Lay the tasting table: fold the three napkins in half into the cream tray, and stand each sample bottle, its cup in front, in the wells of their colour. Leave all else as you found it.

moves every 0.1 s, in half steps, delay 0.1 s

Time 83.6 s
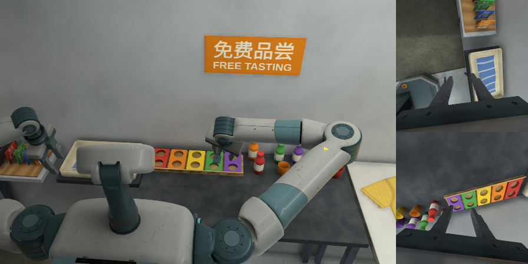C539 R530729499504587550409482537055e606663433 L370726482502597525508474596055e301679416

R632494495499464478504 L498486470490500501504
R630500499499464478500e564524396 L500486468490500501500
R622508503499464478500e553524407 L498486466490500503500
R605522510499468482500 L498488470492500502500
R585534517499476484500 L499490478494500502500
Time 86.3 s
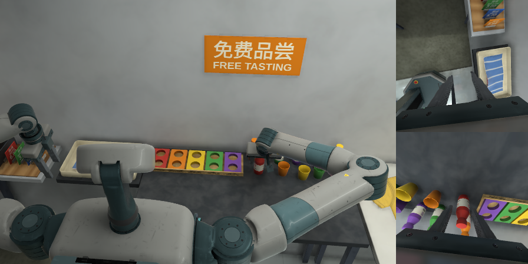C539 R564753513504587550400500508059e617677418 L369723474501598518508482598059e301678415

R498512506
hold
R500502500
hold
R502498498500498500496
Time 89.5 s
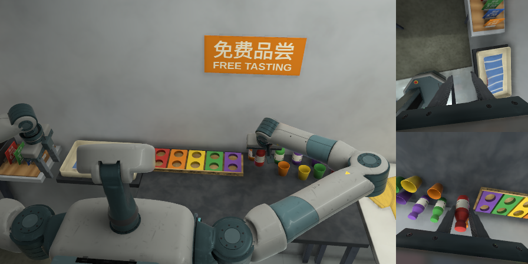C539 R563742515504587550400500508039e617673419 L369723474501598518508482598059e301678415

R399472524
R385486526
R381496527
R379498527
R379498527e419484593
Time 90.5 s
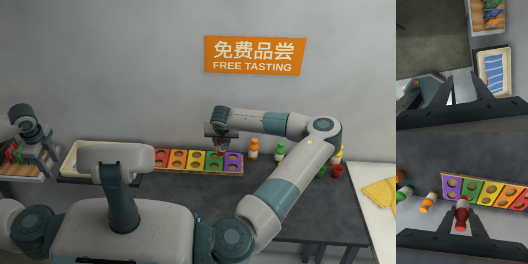C539 R522737525504587549400500508039e592665449 L369723474501598518508482598059e301678415

R379500527502500502500
R379500527
R379500525e391498562
R379500525
R379498527
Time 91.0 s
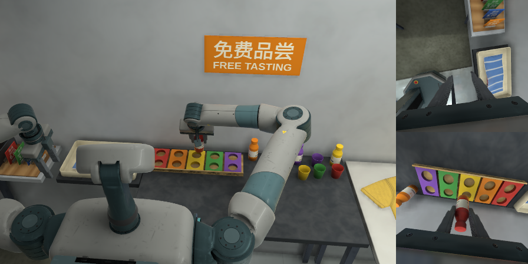C539 R499738530504587550400500508039e573664463 L369723474501598518508482598059e301678415

R379500527
R379498527
R379500527
R381508525
R389518524
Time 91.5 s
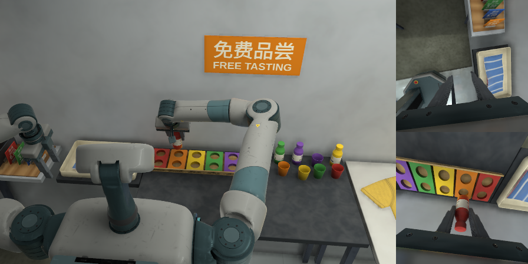C539 R475738536504587549400500508039e551665472 L369723474501598518508482598059e301678415

R413530517
R441536511
R468540506
R486538503
R494532498
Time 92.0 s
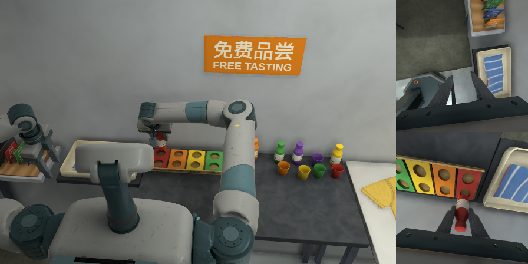C539 R459744539504587550400500508039e534670476 L369723474501598518508482598059e301678415

R498522498
hold
hold
hold
hold
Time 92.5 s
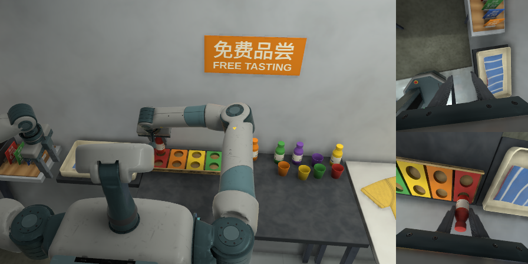C539 R458748540504587550400500508039e534672476 L369723474501598518508482598059e301678415

R502500498
R502502498
R502506498
R502510498
R502512498
R502516498
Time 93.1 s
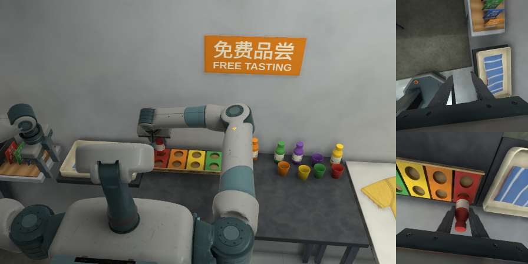C539 R458750540504587550400500508039e534673476 L369723474501598518508482598059e301678415

R502516498
R502516498
R502514498
R502512498
hold
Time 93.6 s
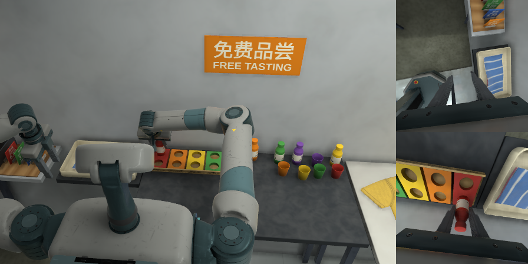C539 R458753540504587550400500508039e533675476 L369723474501598518508482598059e301678415

hold
hold
hold
R502498498500500500521
hold
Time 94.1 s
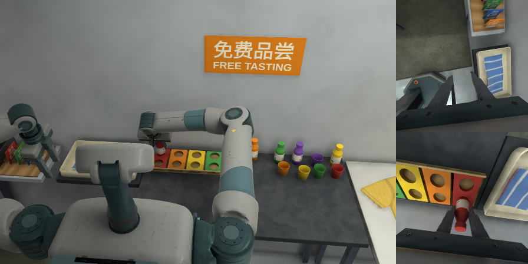C539 R458754540504587550400500508054e533676476 L369723474501598518508482598059e301678415

hold
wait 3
R502492494
R501482488
R501464478
R498448470
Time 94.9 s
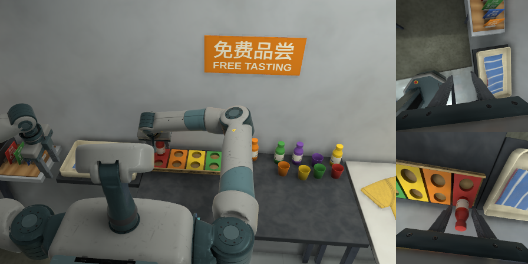C539 R458753539504587550400500508060e534675476 L369723474501598518508482598059e301678415

R498438462
R498432460
R500432458
R504430460
R518432459
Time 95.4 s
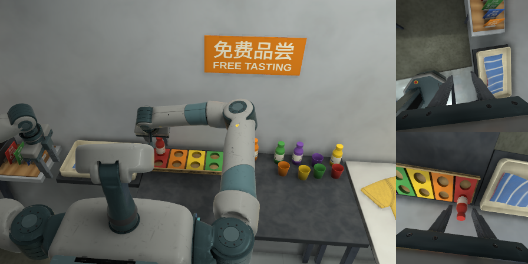C539 R458742532504586550400500508060e536668475 L369723474502598518508482598059e301678415

R538436460
R570450466
R601468474
R621484483
R629492487e616492461
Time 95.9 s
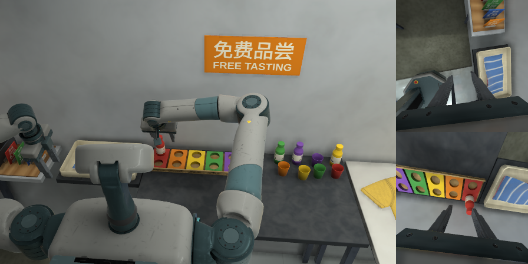C539 R470732526504586550400500508060e550660471 L369723474502598518508482598059e301678415

R632496491
R634498490
R634498490
R634500490
R636500490
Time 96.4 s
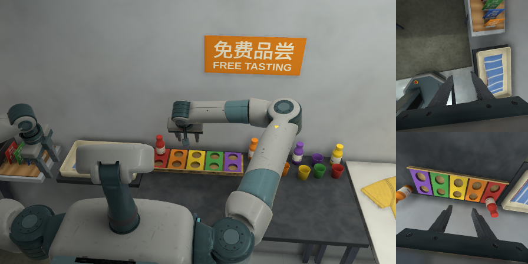C539 R493731525504586550400500508060e568660464 L369723474502598518508482598059e301678415

R634500490
R634498490
R634498490e594506427
R636498490
R634500490
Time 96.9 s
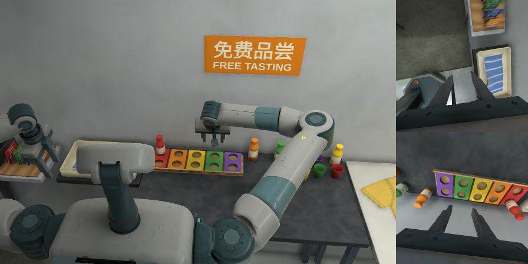C539 R518732524504587550400500508060e588662451 L369723474502598518508482598059e301678415

R634500490
R634500490
R634502490
R632504493
R616518501
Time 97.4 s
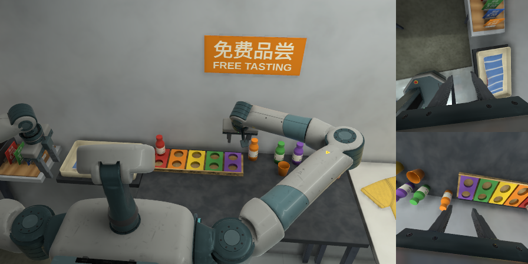C539 R546732523503587550400500508060e607666433 L369723474502598518508482598059e301678415

R597532513e532524460
R567544522e513522485
R542552528
R522554531
R512556531
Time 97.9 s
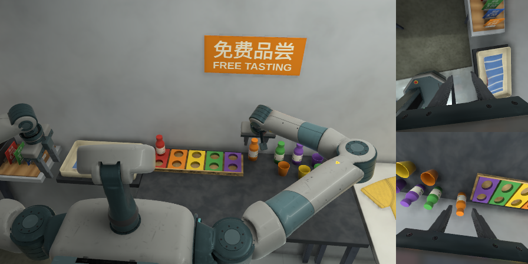C539 R559739526504587550400500508060e611670428 L369723474501598518508482598059e301678415

R506556532
R504556530
R501546526
R501534518
R501518510
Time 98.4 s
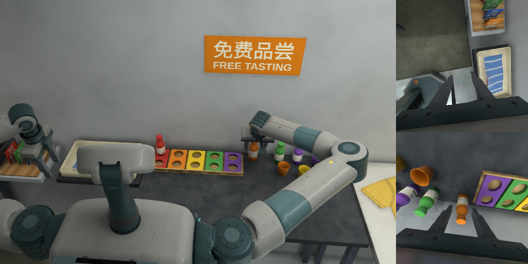C539 R560750532504587550400500508060e609675432 L369723474501598518508482598059e301678415

hold
hold
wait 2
R500502500
R500504502
R500510504
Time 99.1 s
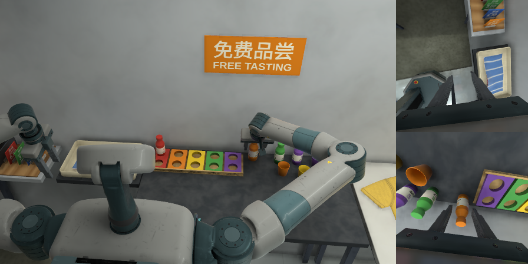C539 R560751533504587550400500508060e608676433 L369723474501598518508482598059e301678415

R502512508
R502516508
R502516508
R502514506
R500512506
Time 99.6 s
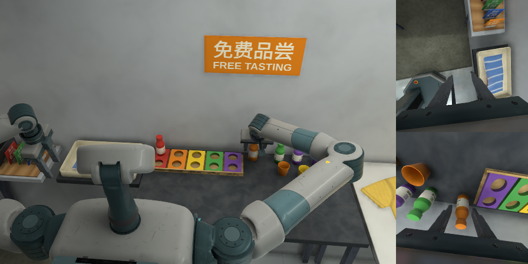C539 R560754535504587550400500508060e607678435 L369723474501598518508482598059e301678415

hold
hold
hold
R500498498500500500496
hold
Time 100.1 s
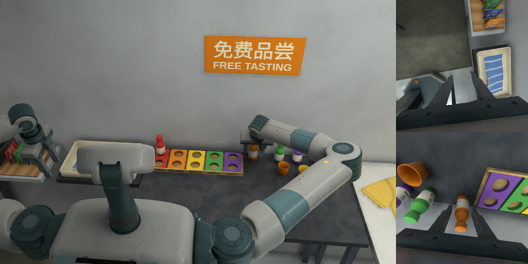C539 R560756536504587550400500508060e607678435 L369723474501598518508482598059e301678415

R502498498500500500496
hold
R502498498500500500496
R500498498
R500498498500500500496
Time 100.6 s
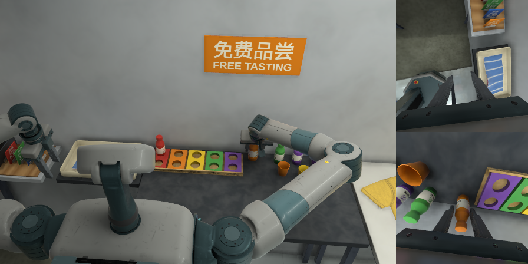C539 R560756536504587550400500508048e607678435 L369723474501598518508482598059e301678415

hold
R500498498500500500496
hold
R500498498500500500496
hold
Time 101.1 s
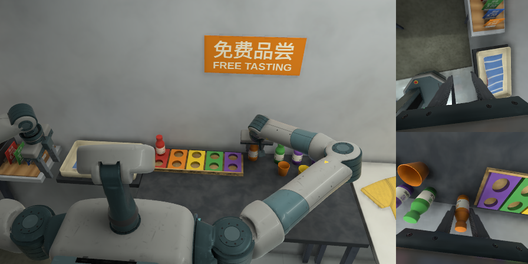C539 R560756536504587550400500508040e607678435 L369723474501598518508482598059e301678415

hold
hold
R500498498502500500496
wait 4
R500492498
R500484498
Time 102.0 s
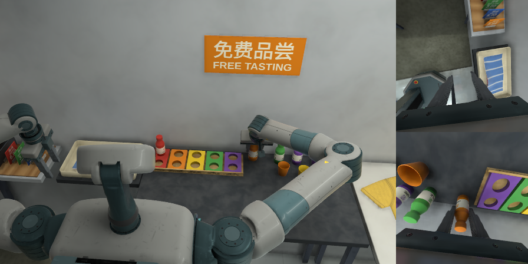C539 R560756535504586550400500508039e607678435 L369723474501598518508482598059e301678415

R500468498
R502454498
R500438498e498466498
R498428498
R490422499
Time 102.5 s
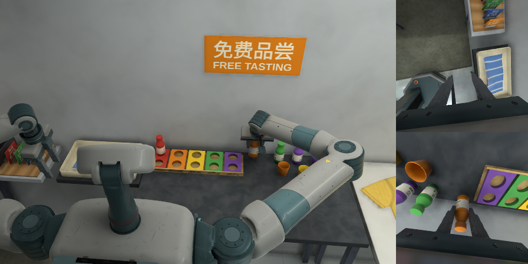C539 R560748536504586550400500508039e607674434 L369723474501598518508482598059e301678415

R476426497
R446440499
R416456503
R392476502
R380488503
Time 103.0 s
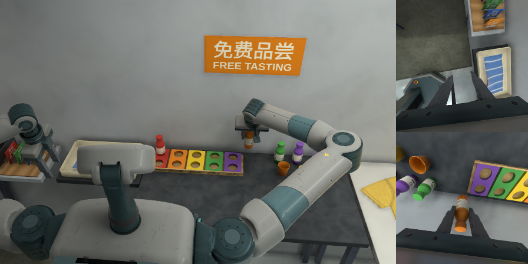C539 R552738536504586550400500508039e605669436 L369723474501598518508482598059e301678415

R374496503
R374498501e426484570
R374500501
R374500501
R374500503
